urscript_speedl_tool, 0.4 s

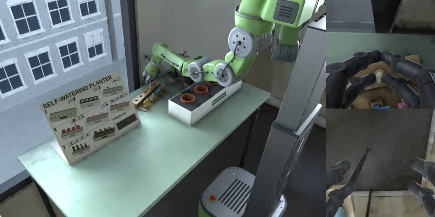R 704 744 1581, 1 100 0, -73 1 68, 77, tips 18 -46 147, 18 47 147, -18 47 147, -18 -47 147. L -92 856 1392, -31 91 29, 68 0 73, 0, tips 18 7 146, 18 -6 146, -18 -14 147, -18 11 147. Base. Camera 1744, 0 61 79, 100 0 0

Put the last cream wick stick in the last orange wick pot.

speedl(in_tool([0.000, 0.000, 0.000, 0.00, 0.00, 0.00]), a=5) # right
rq_move(99) # right
set_thumb([0.000, 0.000, 0.000]) # right
set_index([0.000, 0.000, 0.000]) # right
set_middle([0.000, 0.000, 0.000]) # right
set_ring([0.000, 0.000, 0.000]) # right
speedl(in_tool([0.035, 0.003, -0.080, 0.00, 0.00, 0.00]), a=5) # left
rq_move(254) # left
set_thumb([0.000, 0.000, 0.000]) # left
set_index([0.000, 0.000, 0.000]) # left
set_middle([0.000, 0.000, 0.000]) # left
set_ring([0.000, 0.000, 0.000]) # left
set_base([0.000, 0.000, 0.000])
